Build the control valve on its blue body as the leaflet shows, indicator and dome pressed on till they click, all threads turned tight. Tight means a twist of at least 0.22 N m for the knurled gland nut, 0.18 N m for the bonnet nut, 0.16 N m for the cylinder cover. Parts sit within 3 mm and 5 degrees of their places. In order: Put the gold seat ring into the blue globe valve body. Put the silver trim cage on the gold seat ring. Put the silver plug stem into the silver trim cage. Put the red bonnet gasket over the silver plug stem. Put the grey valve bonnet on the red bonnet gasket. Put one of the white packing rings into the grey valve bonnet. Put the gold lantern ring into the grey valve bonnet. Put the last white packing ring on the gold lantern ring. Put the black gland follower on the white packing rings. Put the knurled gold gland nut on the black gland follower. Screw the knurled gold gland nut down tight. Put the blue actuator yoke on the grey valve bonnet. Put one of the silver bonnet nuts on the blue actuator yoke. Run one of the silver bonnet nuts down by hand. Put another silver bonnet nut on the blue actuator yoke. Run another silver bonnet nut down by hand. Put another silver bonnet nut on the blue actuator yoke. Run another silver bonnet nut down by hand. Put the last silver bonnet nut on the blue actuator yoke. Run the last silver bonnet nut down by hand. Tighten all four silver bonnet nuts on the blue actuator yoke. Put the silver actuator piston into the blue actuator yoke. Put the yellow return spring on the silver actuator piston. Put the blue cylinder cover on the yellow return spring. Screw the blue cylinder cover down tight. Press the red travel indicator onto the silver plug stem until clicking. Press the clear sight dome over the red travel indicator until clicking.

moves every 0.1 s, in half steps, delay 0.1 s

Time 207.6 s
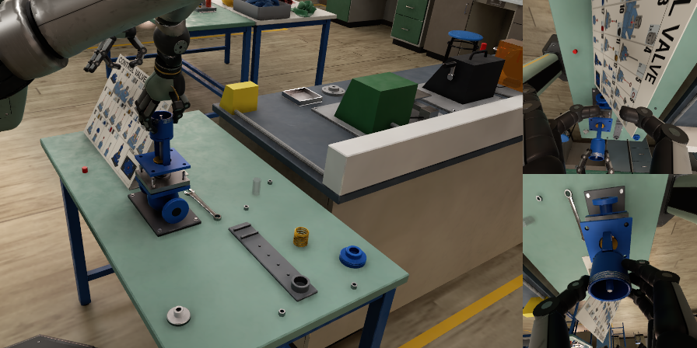C531 R446627525482595526416499446052t500464644i523525646m500534646r477524646e481524441 L410618592514597479583500556024t500522629i523398630m500480631r477398630e326535606

R498506498
R500506496
R500506496
R500506496
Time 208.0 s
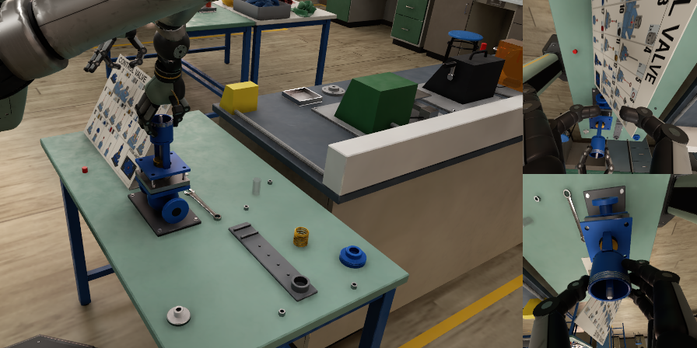C531 R446629525482595526416499446052t500464644i523525646m500534646r477524646e482525442 L410618592514597479583500556024t500522629i523398630m500480631r477398630e326535606

R498508496
R498508496
R500496498
Rr500484496
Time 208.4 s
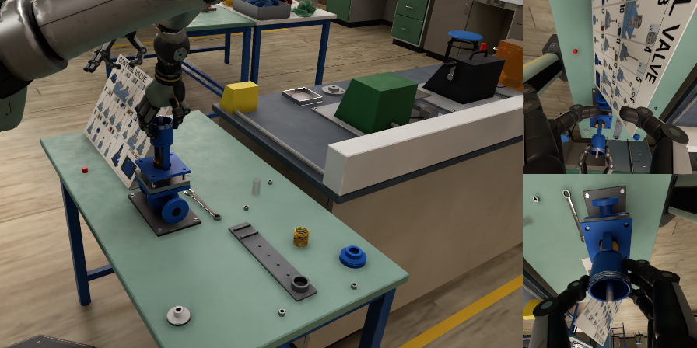C531 R446630525482595527416499446052t500464644i523525646m500534646r477524646e482526442 L410618591514597479583500556024t500522629i523398630m500480631r477398630e326535606

hold
R498496496
hold
hold
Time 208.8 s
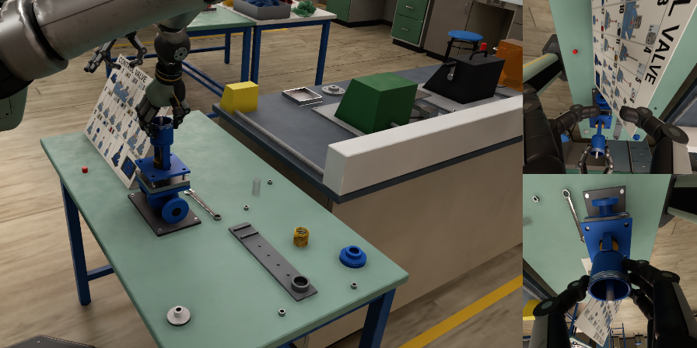C531 R446630525482595526416499446052t500464644i523525646m500534646r477524647e482526442 L410618592514597479583500556024t500522629i523398630m500480631r477398630e326535606

R498492496
R498488496
R498486498
R498486496
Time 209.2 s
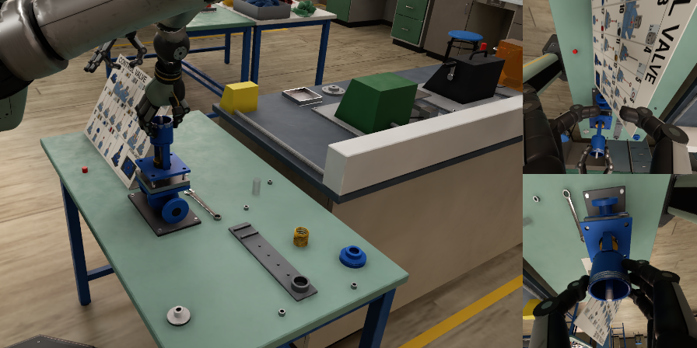C531 R446630525482595526416499446052t500464644i523525646m500534646r477524647e482526442 L410618592514597479583500556024t500522629i523398630m500480631r477398630e326535606

hold
R500494496
hold
hold
hold
